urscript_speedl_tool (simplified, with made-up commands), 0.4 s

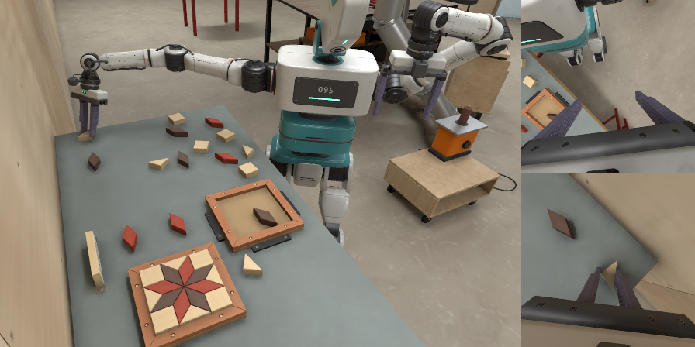R -621 764 1194, -15 94 -31, -90 0 44, 35. L 414 485 916, 0 100 0, 100 0 -9, 128. Base. Camera 1657, 3 62 79, 100 -4 0

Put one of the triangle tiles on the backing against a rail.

right: speedl(in_tool([0.059, -0.105, -0.103, 0.04, 0.00, -0.13]), a=5)
right: rq_move(205)
left: speedl(in_tool([0.000, 0.000, 0.000, 0.00, 0.00, 0.00]), a=5)
left: rq_move(0)
set_base([0.000, 0.000, 0.000])
